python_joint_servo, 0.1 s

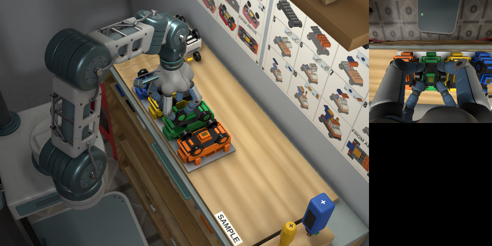R joints 84 -113 9 110 6 61 -26, 390 -18 146, 2 -4 -100, 65 76 -2, 50, tips 0 -33 157, 35 0 157, 0 35 157, -35 0 157. Torso joints 548. Base. Camera 51 -813 1135, 26 57 -78, 91 -42 0
arm.servo_j([1.472, -1.971, 0.158, 1.913, 0.104, 1.069, -0.454])
arm.gripper.move(0.050)
arm.move_thumb(0.000, -0.033, 0.157)
arm.move_index(0.035, 0.000, 0.157)
arm.move_middle(0.000, 0.035, 0.157)
arm.move_ring(-0.035, 0.000, 0.157)
torso.move(0.548)
base.move(0.000, 0.000, 0.000)

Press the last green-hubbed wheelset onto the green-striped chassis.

arm.servo_j([1.475, -1.970, 0.189, 1.946, 0.088, 1.003, -0.444])
arm.gripper.move(0.035)
arm.move_thumb(0.000, -0.030, 0.156)
arm.move_index(0.029, 0.000, 0.156)
arm.move_middle(0.000, 0.030, 0.156)
arm.move_ring(-0.028, 0.000, 0.155)
